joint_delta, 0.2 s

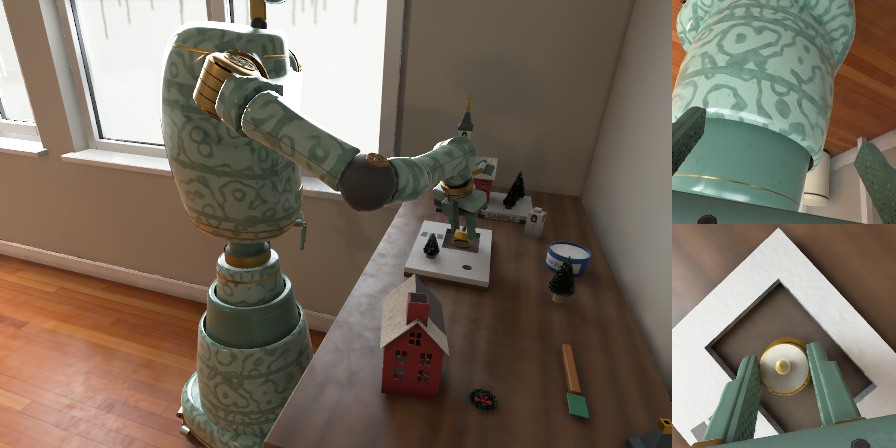R joints 70 30 -77 90 -141 80 -9, 553 -88 889, 27 27 -92, 71 -71 0, 34. L joints -42 17 14 93 -136 78 -149, 45 292 626, -1 -58 -82, 100 0 -1, 110. Torso joints 339. Base. Camera 318 -1034 1323, -7 91 -41, 100 8 1

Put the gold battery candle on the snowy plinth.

R496499500498498494502495 L500500500499500500500500 B500500500
